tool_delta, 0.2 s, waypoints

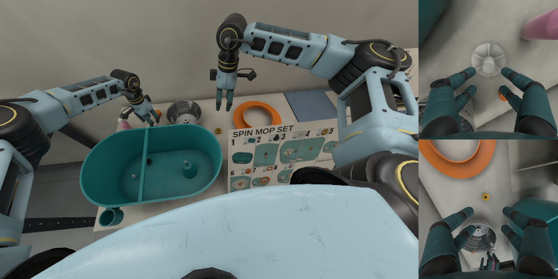R 54 401 380, -2 100 -8, -8 -8 -99, 48, tips 19 -32 131, 19 32 131, -19 32 131, -19 -32 131. L -283 544 397, 0 100 -1, -81 1 58, 42, tips 19 29 131, 19 -29 131, -19 -30 132, -19 29 131. Base. Camera 612, 0 88 47, 100 0 0

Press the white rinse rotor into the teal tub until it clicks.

R500500500t500500500i500500500m500500500r500500500 L499500519499499501501t500500500i500500500m500500500r500500500 B500500500
